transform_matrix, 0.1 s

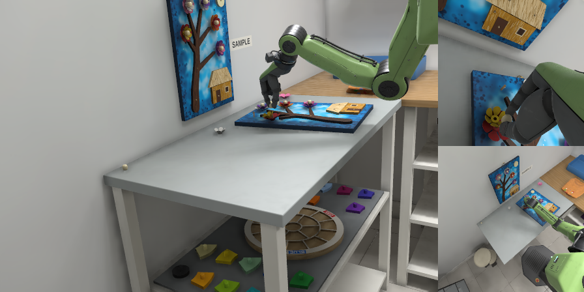R 524 -338 71, 0 0 -100, 77 -64 0, 3, tips 15 33 124, 16 58 125, 7 44 71, -10 40 63. Base. Camera 154 900 379, 39 -86 -32, -92 -38 -10
matrix: 0.639 0.769 -0.003 0.524 0.769 -0.639 0.000 -0.338 -0.002 -0.002 -1.000 0.071; gripper: 0.003; thumb: 0.015 0.033 0.124; index: 0.016 0.058 0.125; middle: 0.007 0.044 0.071; ring: -0.010 0.040 0.063
base: 0.000 0.000 0.000

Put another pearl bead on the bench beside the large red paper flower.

matrix: 0.529 0.849 -0.003 0.527 0.849 -0.529 0.000 -0.301 -0.001 -0.002 -1.000 0.079; gripper: 0.000; thumb: 0.015 0.036 0.123; index: 0.016 0.055 0.124
